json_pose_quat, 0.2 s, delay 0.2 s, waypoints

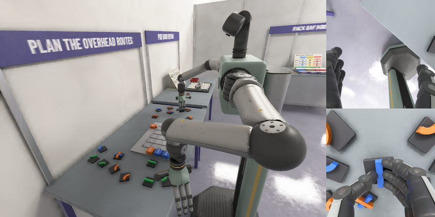R 443 -534 887, -1 4 -100, -31 95 4, 6, tips 0 -14 144, 23 10 146, 0 10 147, -23 10 147. L 276 461 963, -3 5 -100, 48 -88 -6, 126, tips 0 76 145, 23 -74 147, 0 -74 147, -23 -74 147. Base. Camera 182 893 1550, 28 -87 -41, -96 -28 -6
{"right": {"position": [0.443, -0.534, 0.887], "rotation": [0.003, 0.159, -0.987, -0.022], "gripper": 0.006, "thumb": [0.000, -0.014, 0.144], "index": [0.023, 0.010, 0.146], "middle": [0.000, 0.010, 0.147], "ring": [-0.023, 0.010, 0.147]}, "left": {"position": [0.276, 0.461, 0.963], "rotation": [0.026, -0.969, -0.247, 0.009], "gripper": 0.126, "thumb": [0.000, 0.076, 0.145], "index": [0.023, -0.074, 0.147], "middle": [0.000, -0.074, 0.147], "ring": [-0.023, -0.074, 0.147]}, "base": [0.000, 0.000, 0.000]}

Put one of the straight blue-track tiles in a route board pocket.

{"right": {"position": [0.444, -0.430, 0.897], "rotation": [0.008, 0.259, -0.966, -0.023], "gripper": 0.000, "thumb": [0.000, 0.008, 0.133], "index": [0.023, -0.001, 0.141], "middle": [0.000, -0.001, 0.141], "ring": [-0.023, -0.002, 0.141]}, "left": {"position": [0.276, 0.461, 0.962], "rotation": [0.028, -0.969, -0.246, 0.011]}}
